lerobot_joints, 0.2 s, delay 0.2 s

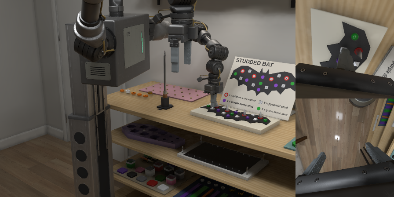R joints -27 142 34 98 -77 43 131, 477 -416 450, 0 0 -100, 0 100 0, 110. L joints 80 65 -105 114 -69 -14 114, 395 426 53, 0 0 -100, 39 92 0, 0. Torso joints 782. Base. Camera 804 -1465 679, -37 88 -29, 92 38 -2
{"right_j1.pos": -26.9, "right_j2.pos": 142.0, "right_j3.pos": 33.9, "right_j4.pos": 97.8, "right_j5.pos": -77.0, "right_j6.pos": 43.4, "right_j7.pos": 130.8, "right_grip.pos": 100, "left_j1.pos": 79.6, "left_j2.pos": 64.7, "left_j3.pos": -105.1, "left_j4.pos": 113.7, "left_j5.pos": -69.1, "left_j6.pos": -13.6, "left_j7.pos": 114.0, "left_grip.pos": 0, "t1.pos": 782.0, "forward.pos": 0.0, "left.pos": 0.0, "turn_left.pos": 0.0}

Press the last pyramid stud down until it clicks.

{"right_j1.pos": -26.8, "right_j2.pos": 141.9, "right_j3.pos": 33.9, "right_j4.pos": 97.9, "right_j5.pos": -77.0, "right_j6.pos": 43.4, "right_j7.pos": 130.9, "right_grip.pos": 100, "left_j1.pos": 81.7, "left_j2.pos": 65.6, "left_j3.pos": -104.1, "left_j4.pos": 115.7, "left_j5.pos": -71.7, "left_j6.pos": -12.4, "left_j7.pos": 115.3, "left_grip.pos": 14, "t1.pos": 782.4, "forward.pos": 0.0, "left.pos": 0.1, "turn_left.pos": 0.0}
